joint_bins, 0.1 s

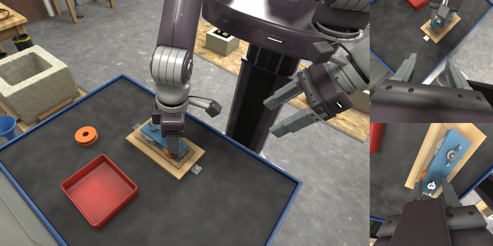R joints -24 59 5 74 0 42 74, 517 15 64, -1 -1 -100, -77 -64 1, 46. L joints 24 2 43 109 69 40 41, 409 197 194, 36 -50 -79, -82 -58 -1, 65. Torso joints 888. Base. Camera 773 251 532, -51 -41 -75, -64 77 2

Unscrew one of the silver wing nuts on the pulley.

128 128 128 127 129 128 165 124 128 128 128 128 128 128 128 176 128 128 128 128
